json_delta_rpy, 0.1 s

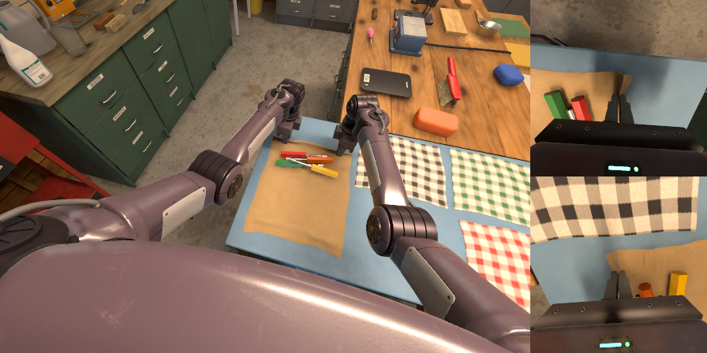R 654 -114 894, 1 0 -100, -100 2 -1, 2. L 659 89 894, 0 0 -100, 100 -1 0, 2. Base. Camera 122 18 1518, 50 14 -86, 27 -96 0

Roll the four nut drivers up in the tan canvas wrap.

{"right": {"position": {"x": -0.8, "y": 0.0, "z": 0.0}, "grip": 0.00}, "left": {"position": {"x": -1.4, "y": 0.2, "z": 0.1}, "grip": 0.00}}
